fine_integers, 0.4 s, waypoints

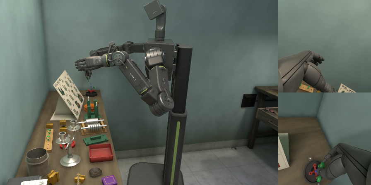R 618 -338 154, -18 32 -93, 74 -57 -34, 8, tips 13 25 104, 13 53 106, 6 37 57, -8 35 50, -18 34 46. L 420 360 443, 63 -71 -31, -75 -67 1, 81, tips 13 10 103, 18 -89 104, 3 -90 105, -11 -90 102, -24 -88 86. Base. Camera 79 1469 689, 6 -94 -33, -100 -7 5
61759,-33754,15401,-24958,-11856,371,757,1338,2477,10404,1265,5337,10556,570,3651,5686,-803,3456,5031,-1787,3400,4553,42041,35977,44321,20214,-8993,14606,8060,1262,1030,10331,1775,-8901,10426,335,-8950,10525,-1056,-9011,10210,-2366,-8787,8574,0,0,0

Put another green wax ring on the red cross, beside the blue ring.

62018,-34046,12265,-25114,-11707,326,0,1341,3003,10288,1383,4731,10368,563,3649,5736,-809,3469,5008,-1763,3348,4612,42042,35987,44358,20200,-8997,14621,8060,1260,1028,10332,1775,-8898,10428,335,-8947,10526,-1057,-9014,10208,-2366,-8785,8575,-8,-15,-3
